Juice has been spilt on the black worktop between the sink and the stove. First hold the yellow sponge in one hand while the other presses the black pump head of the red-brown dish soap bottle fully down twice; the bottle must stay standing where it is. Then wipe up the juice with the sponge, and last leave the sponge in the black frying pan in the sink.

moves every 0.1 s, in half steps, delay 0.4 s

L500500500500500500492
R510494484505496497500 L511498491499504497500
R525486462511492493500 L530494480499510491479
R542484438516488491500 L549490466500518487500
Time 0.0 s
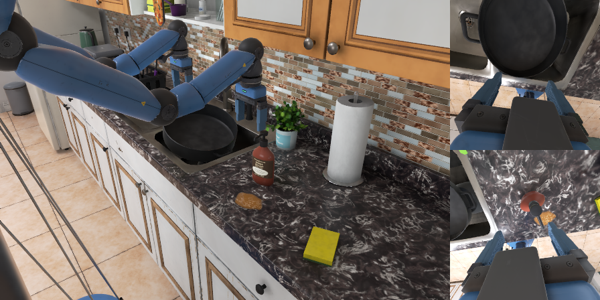C529 R516615500500600500559500419094e455580455 L453613587500600500559500419094e392579542

R554482421519484487500 L560490453499522483478
R558486410520482486500 L564490441498524480500
R555490405515482486500 L559490438499524478489
R551498405508484488500 L553488438499524477500
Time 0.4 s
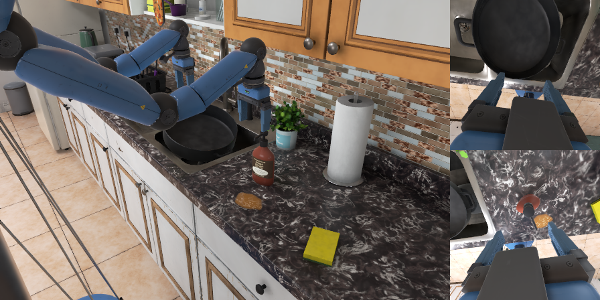C529 R520613495503600505562502422094e455582452 L457613584504600499554497416076e392579541

R550504407506484489500 L547488436499524477489
R546512406504486493500 L541490434499524478500
R545518403502486494500 L539488429499526478489
R543522403500486494500 L536484425501526479500
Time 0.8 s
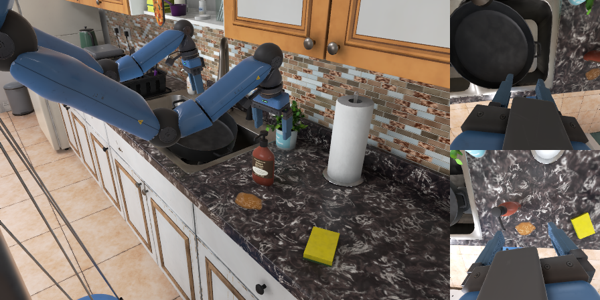C529 R534611472512597520574505432094e459587435 L473610570521598496535489407050e395580535

R540526400499488496500 L534482423501524479489
R538530401501488496500 L532482422501524479500
R533532401501488498500 L531480422500526481492
R529530402501488498500 L529478421499526483500
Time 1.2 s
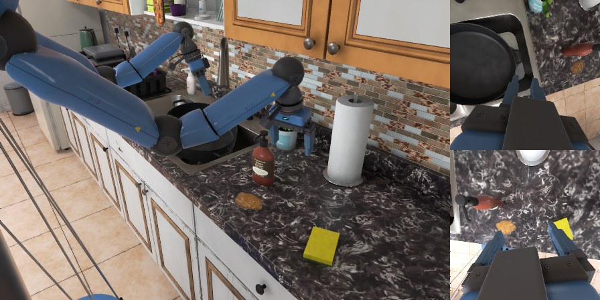C529 R545614451514596524581502441094e463586424 L481607555535593491514485402027e395585528

R527528401503486497500 L529478421500526481494
R522522415504488495500 L524480434501524485500
R515514436504490493500 L517484451501518490500
R511506461504494495500 L510490470500510494500
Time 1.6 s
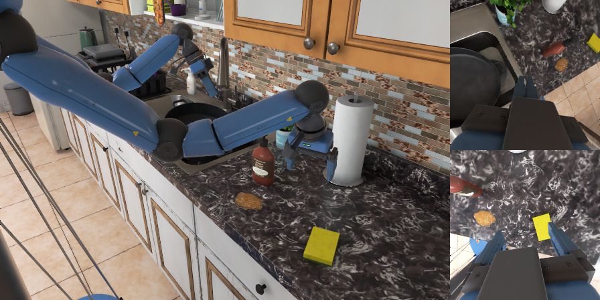C529 R553622429513596526586502450094e467583412 L489603537546587484493485401006e395588522

R505502485 L504498489
R501498496 L501498498
hold
R499498502500498500500
